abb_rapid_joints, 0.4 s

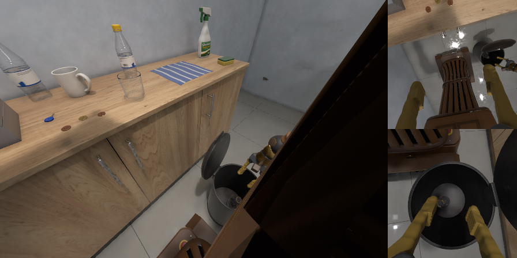R joints 163 131 -33 62 -70 -31 -116, 156 -422 446, 15 39 -91, 93 -37 0, 50. L joints 117 3 80 83 117 86 -103, 426 -59 1041, 0 0 -100, 0 -100 0, 100. Torso joints 357. Camera 145 -60 1004, 49 -53 -69, -72 -69 1
T_ROB_R: MoveAbsJ [162.8,131.4,-33.4,62.2,-70.5,-31.2,-115.7], vmax, fine, tool0;
T_ROB_R: g_MoveTo 50.4;
T_ROB_L: MoveAbsJ [116.6,2.6,80.3,82.8,116.6,85.7,-103.2], vmax, fine, tool0;
T_ROB_L: g_MoveTo 100.0;
Set_torso [356.7];

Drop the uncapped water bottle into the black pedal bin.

T_ROB_R: MoveAbsJ [154.5,120.2,-32.1,77.1,-68.7,-27.0,-108.3], vmax, fine, tool0;
T_ROB_R: g_MoveTo 99.5;
